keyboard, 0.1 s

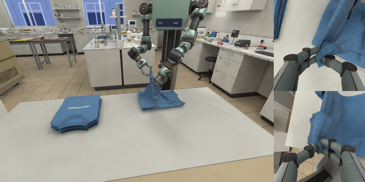R 105 420 1054, 60 70 -39, -80 54 -27, 0, tips 0 -9 143, 12 8 145, -12 7 145. L 137 417 838, -43 90 5, 82 36 45, 0, tips 0 8 143, 12 -8 145, -12 -10 145. Base. Camera 1412, -1 48 88, 100 1 0

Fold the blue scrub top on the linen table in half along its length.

R> d3 f4 l1 L> d3 f4 w1 k1 l1 x1
